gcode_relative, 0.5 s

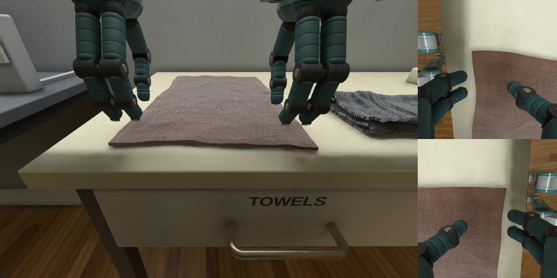R 405 -98 857, -1 0 -100, -100 0 1, 50, tips 0 -34 146, 12 33 147, -12 33 147. L 410 95 860, -1 -1 -100, 100 -1 -1, 50, tips 0 34 145, 12 -33 147, -12 -33 147. Base. Head 0 30. Camera 185 0 928, 87 0 -50, 0 -100 0

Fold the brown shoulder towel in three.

T1 G91 G1 X9.1 Y-1.6 Z-25.8 A-0.5 B-0.5 C0.0 S50.1
T2 G91 G1 X9.5 Y1.9 Z-27.5 A0.0 B-0.2 C0.0 S50.2
